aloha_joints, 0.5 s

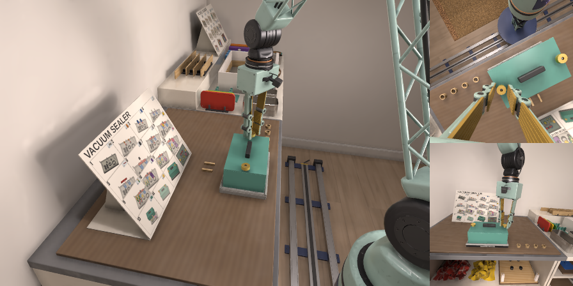R joints 47 22 121 0 38 167, 438 -440 139, 0 0 -100, 56 83 0, 36. Torso joints 69. Base. Camera 383 480 674, 17 -82 -55, -98 -22 2
[0.824, 0.377, 2.115, 0.000, 0.655, 2.916, 0.21, 0.069, 0.000, 0.000, 0.000]

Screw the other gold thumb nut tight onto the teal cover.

[0.822, 0.375, 2.115, -0.006, 0.655, 2.139, 0.21, 0.069, 0.000, 0.000, 0.000]
